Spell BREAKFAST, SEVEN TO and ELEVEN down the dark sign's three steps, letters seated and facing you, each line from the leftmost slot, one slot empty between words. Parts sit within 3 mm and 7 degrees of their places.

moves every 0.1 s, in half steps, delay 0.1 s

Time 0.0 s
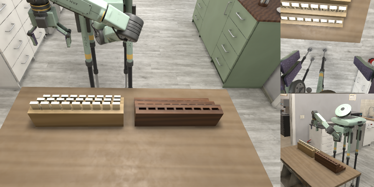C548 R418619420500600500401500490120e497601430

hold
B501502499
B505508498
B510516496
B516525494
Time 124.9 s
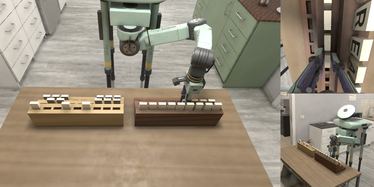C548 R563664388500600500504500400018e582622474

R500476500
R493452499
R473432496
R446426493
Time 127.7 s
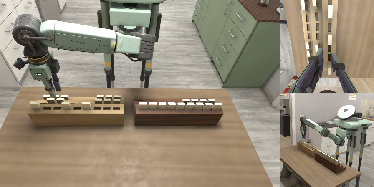C548 R425636371501600501504501400018e509602401

R406522487
R428540489
R461544492
R488534495
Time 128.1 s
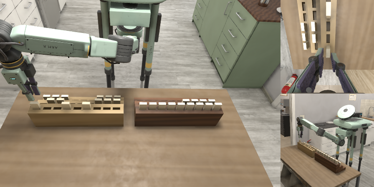C548 R407641369501600501504501400018e489605399

R501518497
hold
hold
R500500500
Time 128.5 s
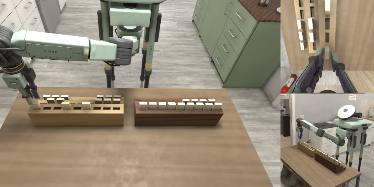C548 R406645369500600500504500400018e489607398

hold
R500508500
R500530500
R500546500
R500544500
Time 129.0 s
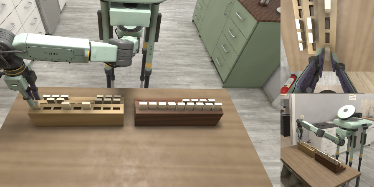C548 R406649369500600500504500400018e489608397

R500530500
R500514500
hold
R500500500500500500482
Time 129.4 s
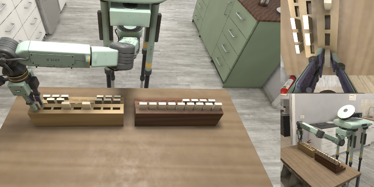C548 R406654369500600500504500400018e491611396

hold
hold
hold
hold
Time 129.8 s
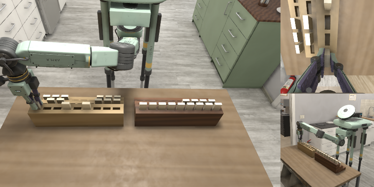C548 R406654369500600500504500400012e491611396

hold
hold
R500488500
R500470500
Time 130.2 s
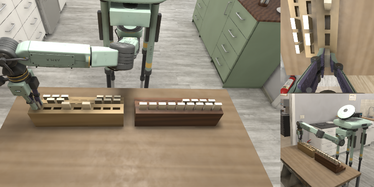C548 R406654369500600500504500400011e491611396

R500454500
R500444500
R513434502
R532428505
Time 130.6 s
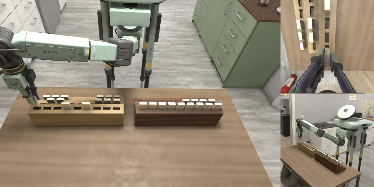C548 R407644369500600500504500400011e489607397

R561444508
R587468509
R604490511e600506500
R610500513e604522498
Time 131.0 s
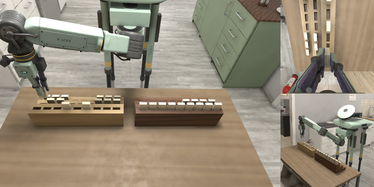C548 R421634371500600499504499400011e498602400

R610508513e602522508
R608510514
R608508514
R608508514
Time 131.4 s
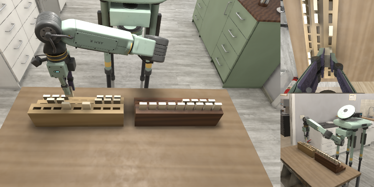C548 R444635374500600499504499400011e521605402

R608510514e595510541
R610510513e593508549
R608508514
R608508514
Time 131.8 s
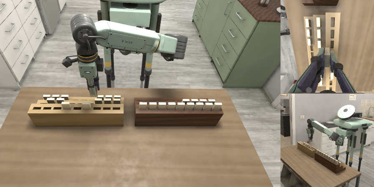C548 R467636377500600499504499400011e541608411

R610508513
R610508513e573518563
R607508512e567508573
R610510513e562498585
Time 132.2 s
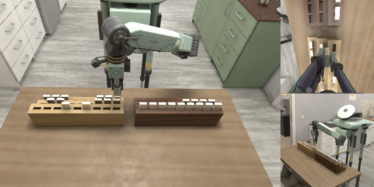C548 R490638379500600500504500400011e558613423

R608508514e556498586
R606506515e545494587
R606508515e540504578
R605508513e532500580
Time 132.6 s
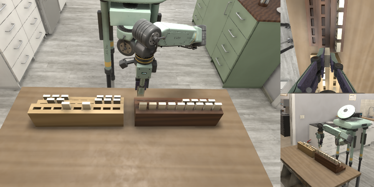C548 R513640383500600500504500400011e570612441

R607508512e528500576
R605508513e524510564
R605514513e519504567
R602524512e515504565
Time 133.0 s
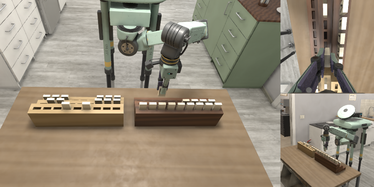C548 R536642385500600500504500400011e577614457

R586542512e517522548
R561564508e516528537
R533566502e507508533
R512546500e501496522
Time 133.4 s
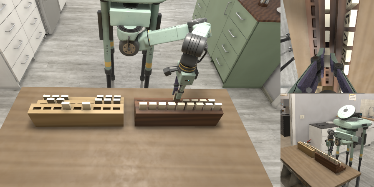C548 R553652388500600500504500400011e580618468

R503524501
R500510500
hold
hold
